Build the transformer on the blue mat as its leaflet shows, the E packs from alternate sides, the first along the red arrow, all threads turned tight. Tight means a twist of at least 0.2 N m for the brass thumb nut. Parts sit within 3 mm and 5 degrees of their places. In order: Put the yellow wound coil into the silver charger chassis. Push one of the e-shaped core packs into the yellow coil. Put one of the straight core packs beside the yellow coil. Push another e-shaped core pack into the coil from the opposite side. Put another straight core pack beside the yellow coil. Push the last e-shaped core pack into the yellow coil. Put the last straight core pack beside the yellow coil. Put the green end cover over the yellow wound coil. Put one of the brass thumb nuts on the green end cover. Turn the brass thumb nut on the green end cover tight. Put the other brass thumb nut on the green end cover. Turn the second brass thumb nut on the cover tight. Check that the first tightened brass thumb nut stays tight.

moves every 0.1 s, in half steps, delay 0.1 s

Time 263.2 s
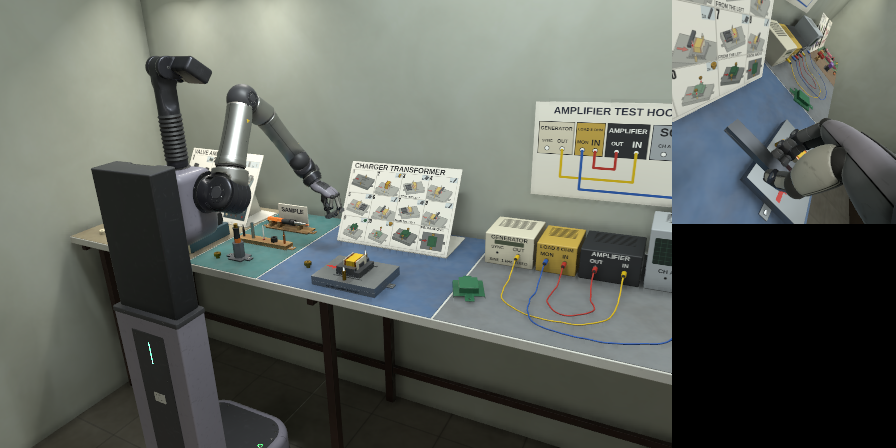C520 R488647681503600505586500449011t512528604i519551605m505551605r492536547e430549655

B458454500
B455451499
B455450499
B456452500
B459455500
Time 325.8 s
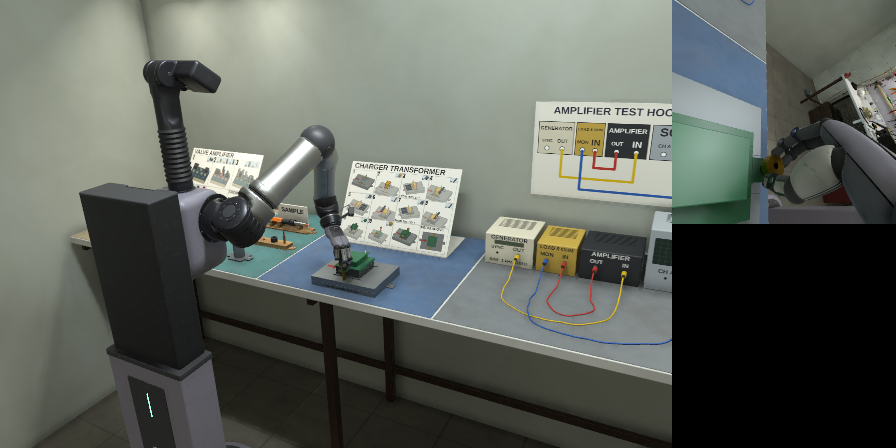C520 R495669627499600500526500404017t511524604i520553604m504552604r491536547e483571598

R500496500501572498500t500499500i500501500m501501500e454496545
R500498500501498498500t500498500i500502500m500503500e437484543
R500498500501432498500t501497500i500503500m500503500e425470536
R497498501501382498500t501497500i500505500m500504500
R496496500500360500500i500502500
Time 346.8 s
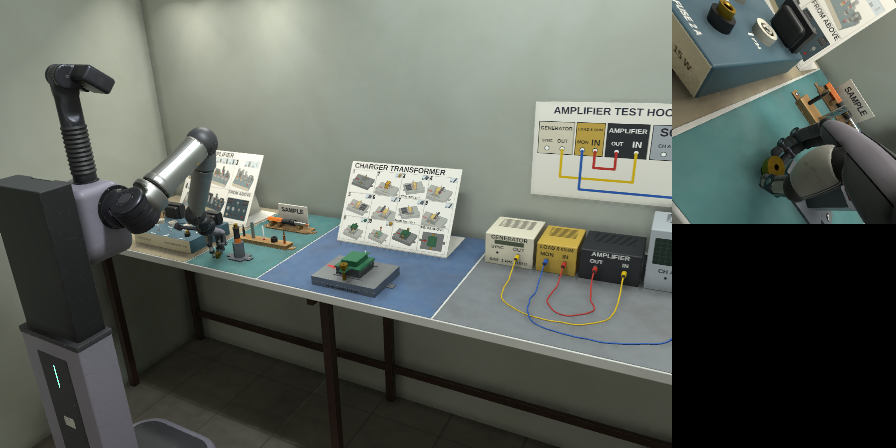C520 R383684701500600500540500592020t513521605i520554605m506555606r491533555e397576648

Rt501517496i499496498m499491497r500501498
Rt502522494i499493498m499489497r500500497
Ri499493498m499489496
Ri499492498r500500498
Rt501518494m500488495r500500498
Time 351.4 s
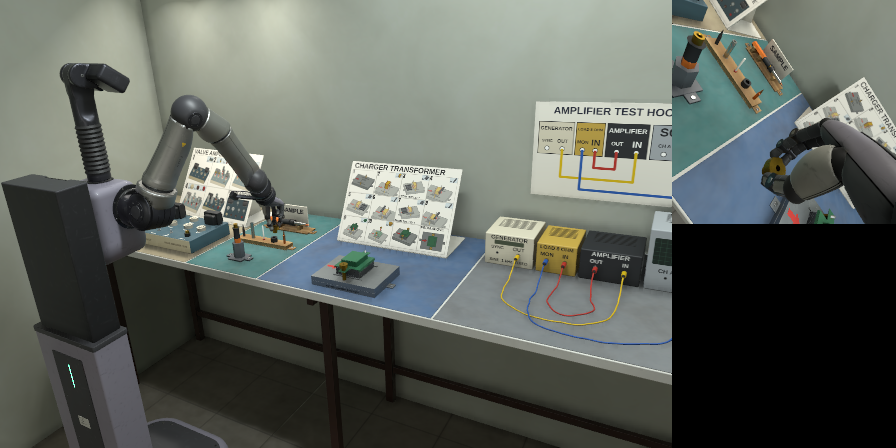C520 R445647659500600500538500592016t512524604i520551605m504554605r491536547e409548599

R500500500 B532442499
B534440500
B534440500
B533441500
Rt501518495m500487494 B531444499
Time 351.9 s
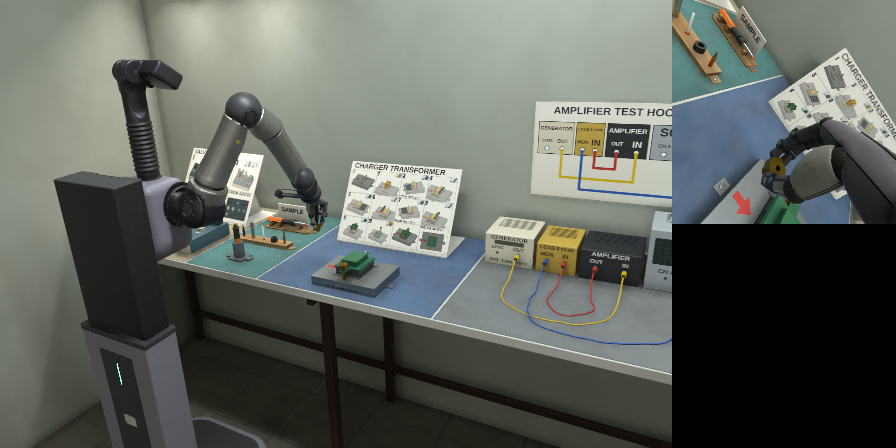C520 R479648658499600500538500592016t512524604i520551605m504554605r491536547e443548597

B528449499
B524456499
B520464500
B515473500
B509483500
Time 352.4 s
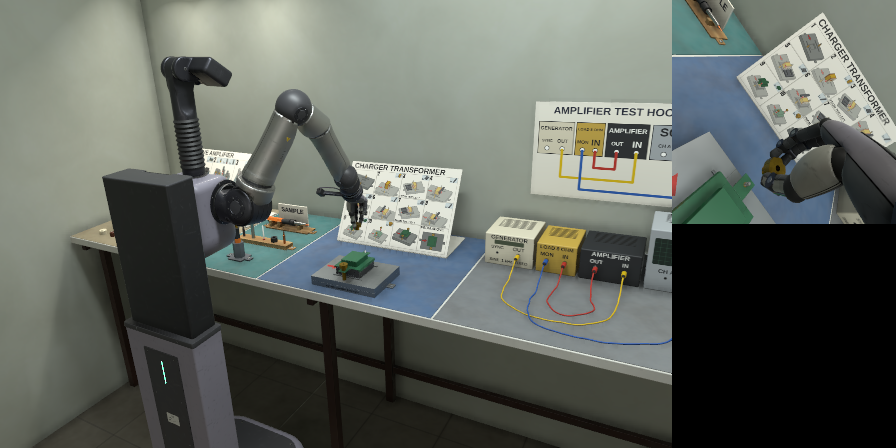C520 R508648657499600500539500592017t513523605i520551605m505554605r491536547e471548596

hold
hold
hold
hold
hold
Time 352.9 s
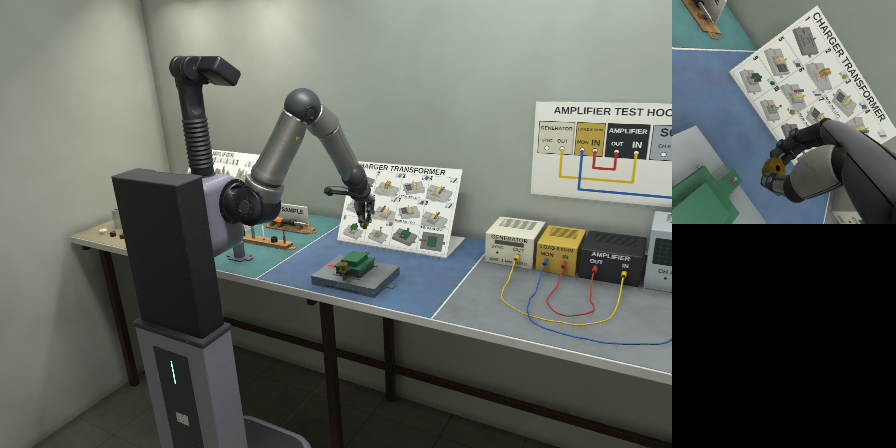C520 R512647657500600500539500592017t513523605i520551605m505554605r491536547e476548596

hold
hold
hold
R496518500
R498538499
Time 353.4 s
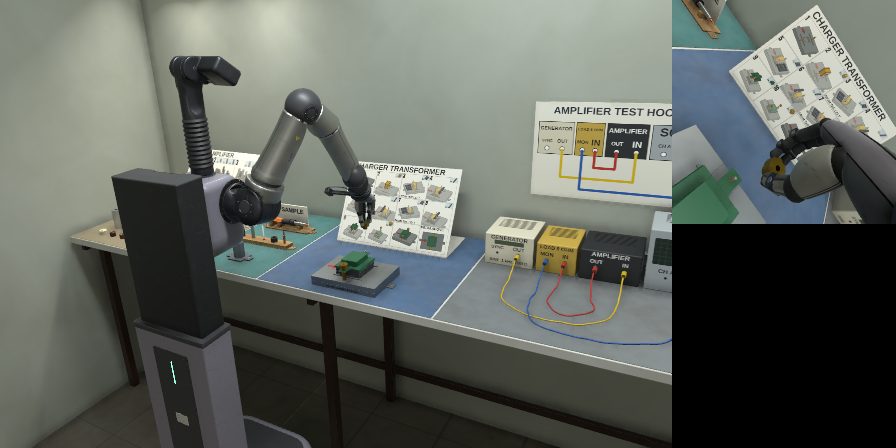C520 R512648657500600500539500592017t513523605i520551605m505554605r491536547e476548596

R498562499
R498574499
R496572500
R496558500
R496536500
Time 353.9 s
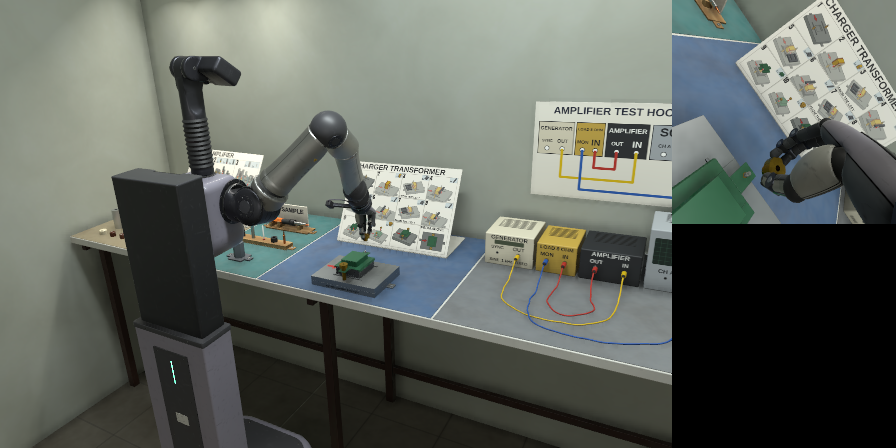C520 R512659656499600500539501592017t513523605i520551605m505554605r491536547e493563583

hold
hold
hold
hold
R497506503
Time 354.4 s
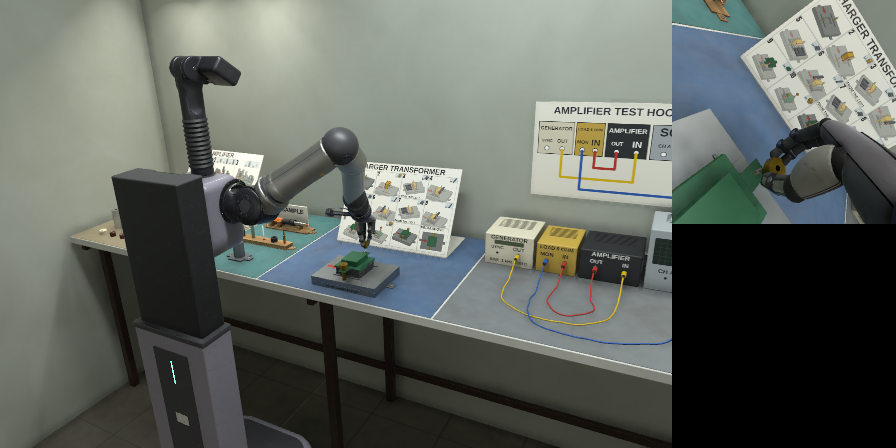C520 R512664656500600500539500592017t513523605i520551605m505554605r491536547e498570580

R497512503
R495516502
R497516503e511520498
R497514501e511518500
R497514501e509516499
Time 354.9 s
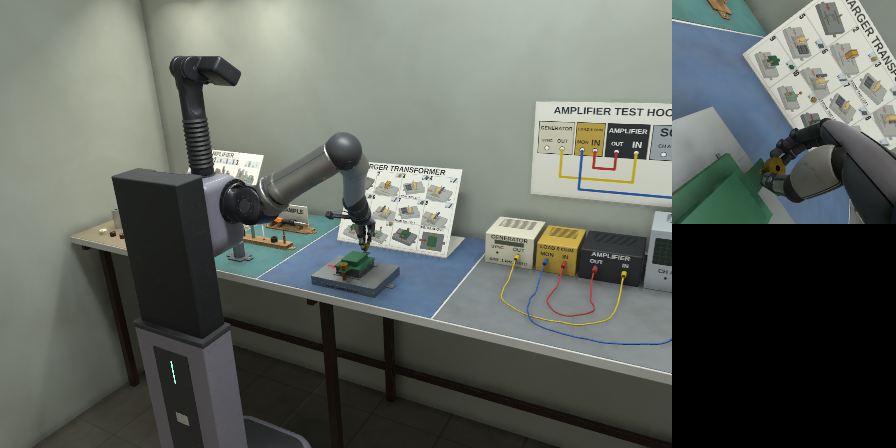C520 R512666657500600500539500592017t513523605i520551605m505554605r491536547e499573579

hold
hold
Rt500519494i498494498m500486494
Rt500521493i498493498m500485493
Rt501524491i498492497m500484492
R498502499t501525491i499491497
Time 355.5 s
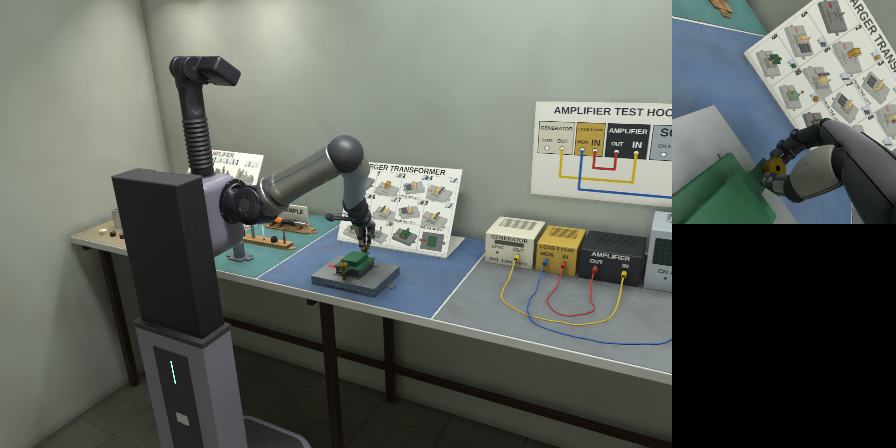C520 R512668657500600500539500592016t513523605i519551605m506554605r491536547e500575579

R497502501500524500500t502529488i499489496m498482491
R497502501500566500500t502530488e524562477
R499500502500608500500t502530487m498482490
R504500500498634499500m501480489e534550547
R504498500498646499500
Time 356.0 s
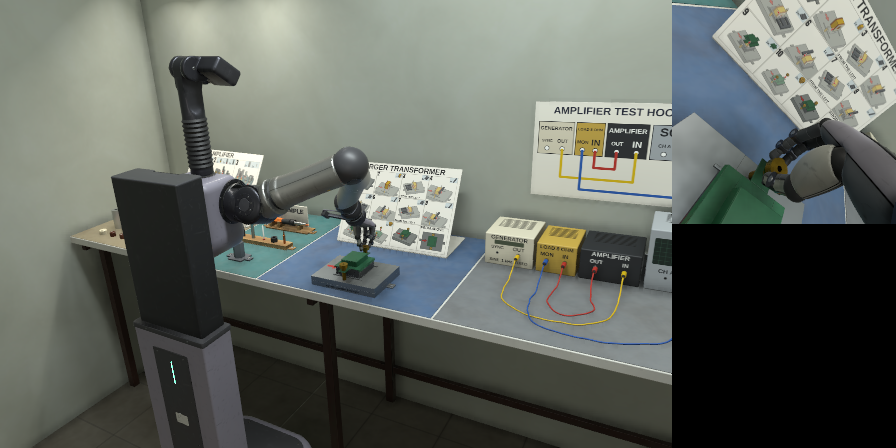C520 R512668657499600500569501573015t512525604i520549604m505554605r491536547e503582577

R504498500499648497500t503529488m498480490
R503498499499648497500
R503498497500648496500
R501498496499648497500t503530487i497491496m496482491
R500498496499648497500e490512596
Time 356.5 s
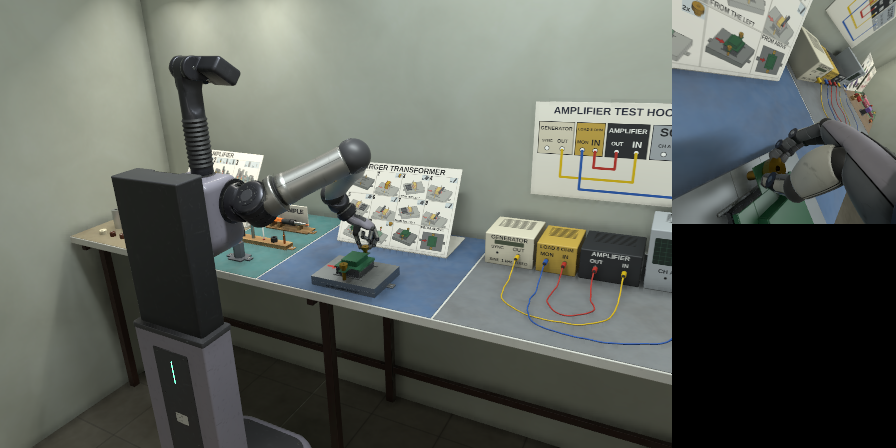C520 R513668657499600500598501480016t512523605i521549604m509553605r491536547e506581599

R498498495499648497500
R496498494498648499500m502482490e497530561
R494500493497638501500e479498567
R491500495497622501500t499529487e450458584
R495498496498608499500e426436596
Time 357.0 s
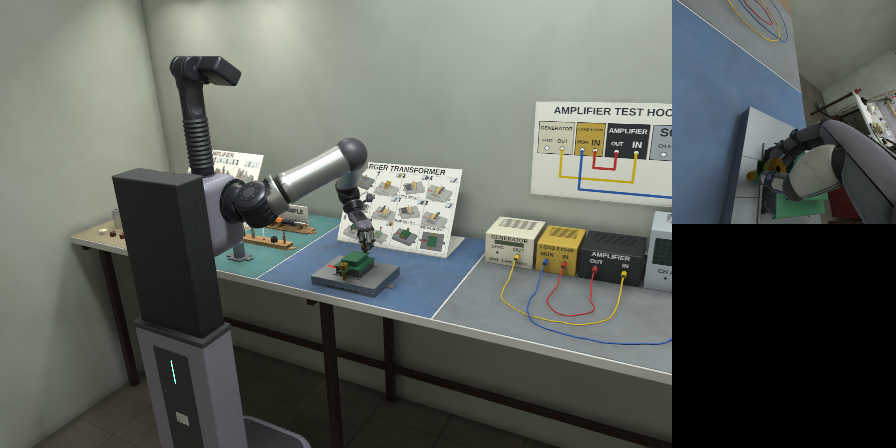C520 R513668656499600500536500407015t515523605i519550604m505552604r491536547e504584615

R494496498499590497500t498518494i499495498m499490495e425444587
R494496500501568496500t500502500i500499500m499499500e442466564
R493496502501522496500t500499500i500501500m499501500e446470553
R495496502503456499500t500498500i500503500m500503500e432458552
R495496502500400500500t500497500i499504500m500504500
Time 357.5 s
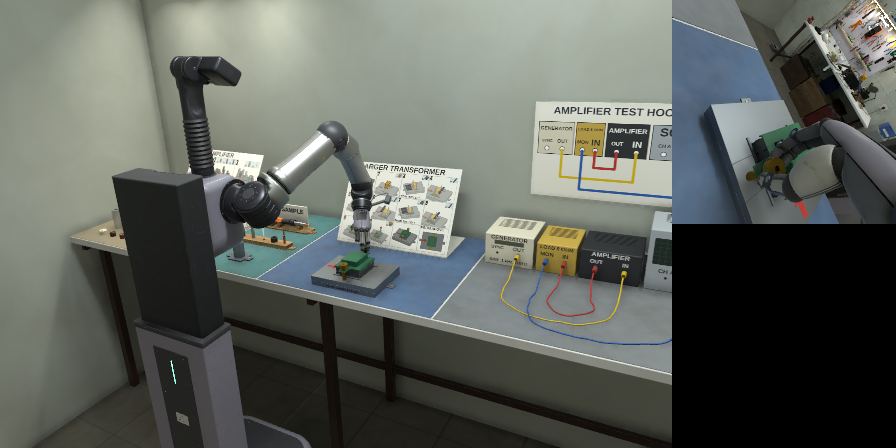C520 R513668656500600500489500401019t515521605i520552605m504554605r491536547e492574630

R496496500500366500500t499495499i500506500m500506500r500499502
R498496499500354500500t498496499i500507500m500506500r500499504e441442497
R498498499500352500500t498499499m501503500r500498505
R498498499500352500500t498501500i500502500r500498505e458448476
R497498501500350500500i500500501r500499505e466452470
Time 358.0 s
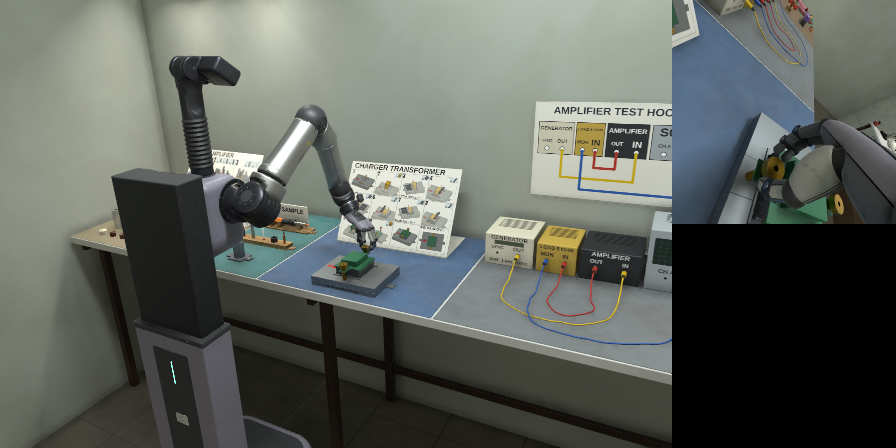C520 R513668656500600500572500431030t514517604i520560605m505561605r492534551e478563634

R495498502500354500500e483460460
R492500499499358502500e526474429
R490500498499364502500e566488392
R492500499499362502500e600510349
R495500502501356503500t500505500i500494500m500496501e610536317
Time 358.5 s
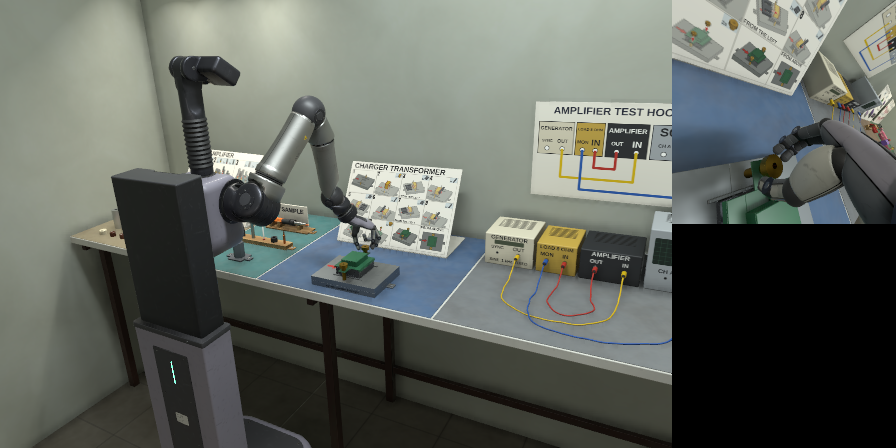C520 R513668656499600499597501523029t513518604i520560606m505560605r491534555e478556624

R494500504502352501500e599558306
R495498502503360499500i500494499m500496500e574564335
R496498500503400497500t500504500i500499500m500494500
R497498501t499504500
Rt500501500i500498500m500499500
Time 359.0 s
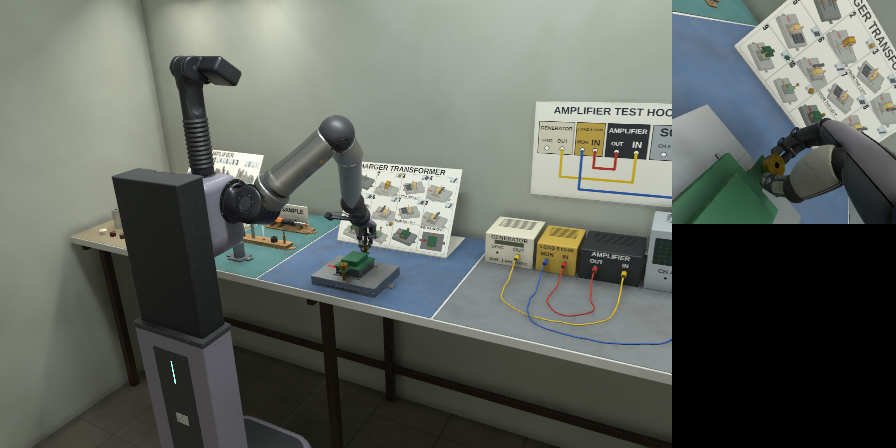C520 R512668656500600500543501590020t513523605i520556606m505556606r491534555e496564591

Rt500511497i499491498m500495497r500500499
Rt502520493i498488496m499491495r500500497
Rt502525490i498487495m499487494
R499498502500528500500t503526489i498487495
R499498502500572500500t503527488i498485495m500486494r500500498e503504514
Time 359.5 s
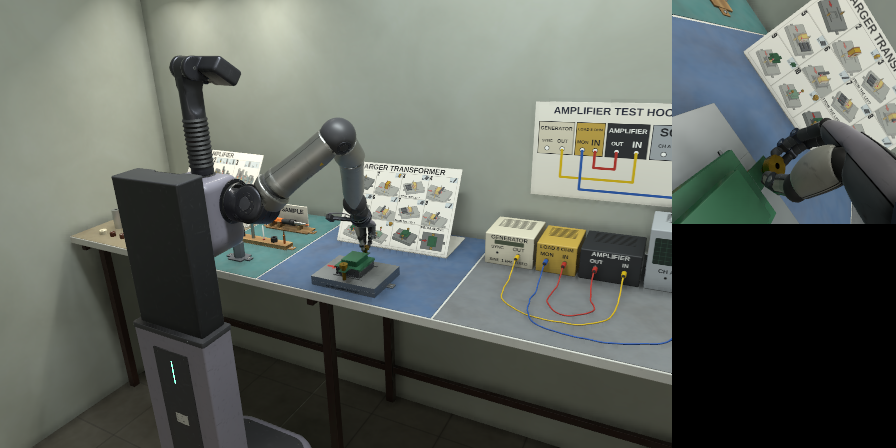C520 R512668656500600500539500592017t513525604i520554605m504554605r491534552e496566589

R499498502500612500500t503527488r500500498
R500498500498636499500t503529487i497485495m500486494r500500498e500498570
R500498500498644499500t504528488i497486495r500500498
R500498500498646499500t503526489i498487495m500488494r500501498e487496615
R501498498499646497500t503523491i498488496m501489495r500501498
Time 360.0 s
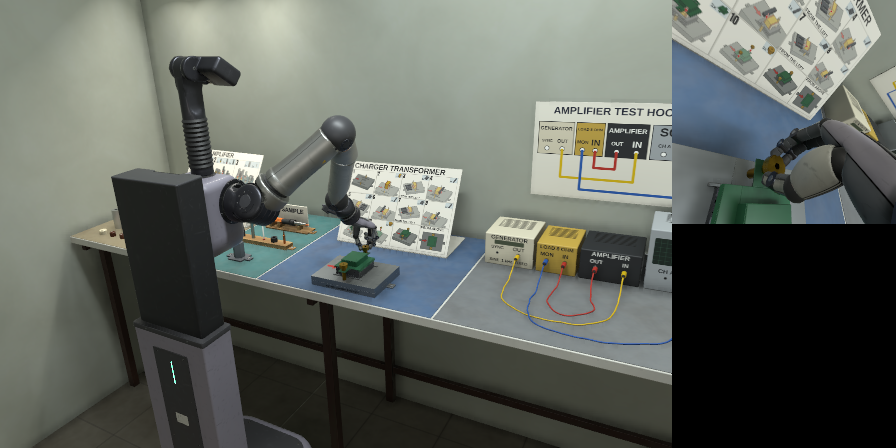C520 R512668657499600500593501537016t512524604i520553605m504554605r492534550e497566598

R501498498499646497500t503521492i498490496m501491496
R499498497498648499500t503519494i498491497m500492497r500501499e493526589
R498498499498648499500t502519494i498492497r500501499
R498498499498648499500i499492498e504542557
R498498499498646499500m500493497r500501499
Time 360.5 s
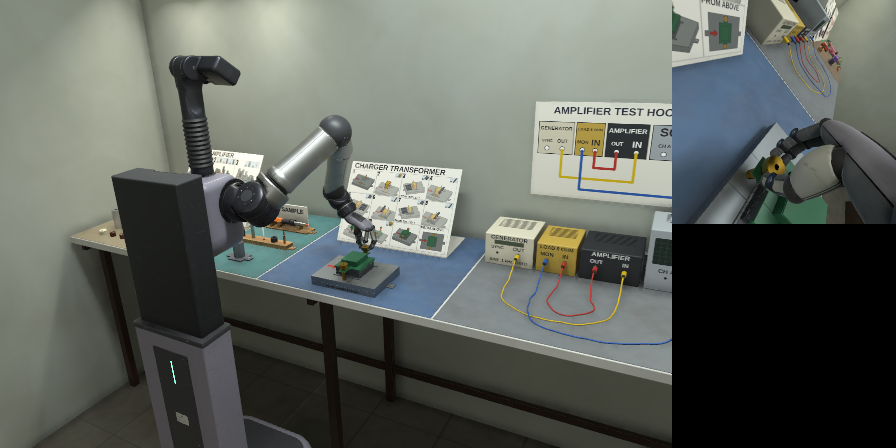C520 R513668657500600500586500449017t513523604i520552605m505553605r491535548e495569618

R497498497498646499500t503522493m500492497
R495498496498646499500t503521493i498492497e491524548
R497498497500624500500t501510498i499496499m500496499e474506552
R498498499500588500500t499500500i500501500m499500500e467494548
R497498501501520498500t500499500i500502500m500502500e452480548
